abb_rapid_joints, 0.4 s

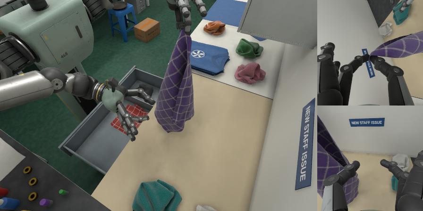R joints 120 53 -117 132 -31 -51 -137, 627 -133 1136, 93 24 -27, 25 -97 1, 45, tips 0 -32 145, 23 100 131, 0 30 146, -23 102 129. L joints 125 44 -92 95 -48 16 115, 659 62 1319, 56 -65 -51, -37 35 -86, 0, tips 0 9 146, 23 -81 144, 0 -8 148, -23 -78 145. Torso joints 692. Base. Camera 835 -377 1592, -32 49 -81, 86 50 -4
T_ROB_R: MoveAbsJ [120.2,52.7,-116.5,132.5,-31.5,-51.3,-136.6], vmax, fine, tool0;
T_ROB_R: g_MoveTo 45.1;
T_ROB_R: Set_thumb [0.0,-32.3,144.8];
T_ROB_R: Set_index [23.0,100.5,131.1];
T_ROB_R: Set_middle [0.0,30.5,146.2];
T_ROB_R: Set_ring [-23.0,102.0,129.4];
T_ROB_L: MoveAbsJ [125.2,43.7,-92.2,94.9,-48.0,16.0,114.7], vmax, fine, tool0;
T_ROB_L: g_MoveTo 0.0;
T_ROB_L: Set_thumb [0.0,8.7,145.9];
T_ROB_L: Set_index [23.0,-81.0,144.3];
T_ROB_L: Set_middle [0.0,-7.5,148.2];
T_ROB_L: Set_ring [-23.0,-77.8,145.2];
Set_torso [691.7];
Set_base [0.0,0.0,0.0];

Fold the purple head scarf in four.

T_ROB_R: MoveAbsJ [119.9,61.0,-118.9,139.8,-26.8,-51.6,-144.3], vmax, fine, tool0;
T_ROB_R: g_MoveTo 45.4;
T_ROB_R: Set_thumb [0.0,-32.2,144.7];
T_ROB_R: Set_index [23.0,102.9,128.6];
T_ROB_R: Set_middle [0.0,31.2,146.1];
T_ROB_R: Set_ring [-23.0,102.3,129.1];
T_ROB_L: MoveAbsJ [127.6,41.1,-92.7,92.0,-50.6,18.2,112.2], vmax, fine, tool0;
T_ROB_L: Set_thumb [0.0,-18.5,129.7];
T_ROB_L: Set_middle [0.0,32.3,120.7];
T_ROB_L: Set_ring [-23.0,-77.7,145.2];
Set_base [0.1,0.0,0.0];
